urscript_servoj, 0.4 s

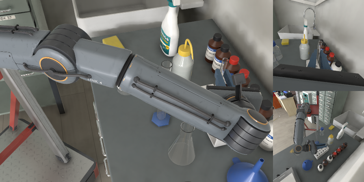R joints -10 71 37 67 98 -112, 756 379 180, -41 85 -32, 90 43 0, 14. Torso joints 581. Camera 840 -262 773, -34 57 -75, 86 51 0
servoj([-0.1783, 1.2438, 0.6388, 1.1753, 1.7137, -1.9602])
rq_move(226)
set_torso([0.581])

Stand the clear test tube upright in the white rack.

servoj([-0.1783, 1.2778, 0.6401, 1.1715, 1.6993, -1.9922])
rq_move(255)
